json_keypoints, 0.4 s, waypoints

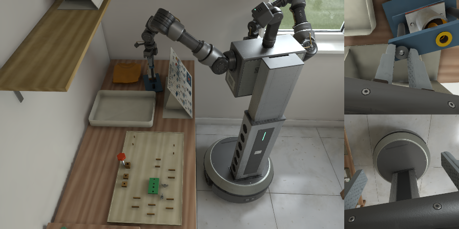R 378 -87 995, 0 0 -100, 0 -100 0, 110. L 368 601 1028, 0 0 -100, 86 -51 0, 20. Base. Camera -1063 730 2063, 67 -12 -73, -20 -98 -2
{"right": {"points": [377.9, -86.9, 1114.9, 377.9, -21.9, 994.8, 377.9, -151.9, 994.9]}, "left": {"points": [368.2, 600.6, 1148.4, 385.3, 590.8, 1028.4, 351.2, 610.8, 1028.4]}, "base": [0.0, 0.0, 0.000]}

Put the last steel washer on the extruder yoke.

{"right": {"points": [378.0, -87.0, 1114.7, 378.1, -22.1, 994.7, 378.0, -152.1, 994.7]}, "left": {"points": [368.3, 601.1, 1144.8, 384.6, 591.7, 1024.8, 352.2, 610.8, 1024.8]}, "base": [0.1, 0.0, 0.000]}
